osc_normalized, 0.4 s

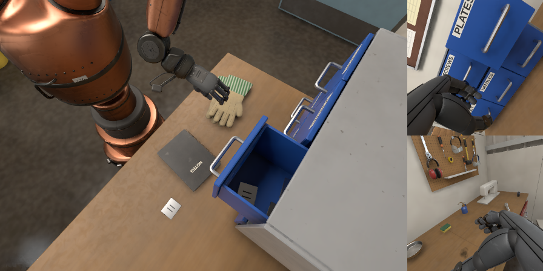R 540 -85 478, 41 72 -55, 86 -51 -2, 81, tips 13 -10 103, 18 89 104, 3 90 105, -11 90 102. L 364 481 276, 4 41 -91, -64 -69 -34, 30, tips 13 -18 104, 18 -61 105, 3 -61 105, -10 -62 102. Camera 699 405 793, -40 5 -92, 14 99 -1

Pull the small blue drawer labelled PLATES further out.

[0.000, 0.000, 0.000, 0.000, 0.000, 0.000, -1.00, 0.000, 0.000, 0.000, 0.000, 0.000, 0.000, 0.000, 0.000, 0.000, 0.000, 0.000, 0.000, 0.414, -0.097, 0.110, 0.193, -0.369, -0.138, 0.24, 0.000, 0.000, 0.000, 0.000, 0.000, 0.000, 0.000, 0.000, 0.000, 0.000, 0.000, 0.000]
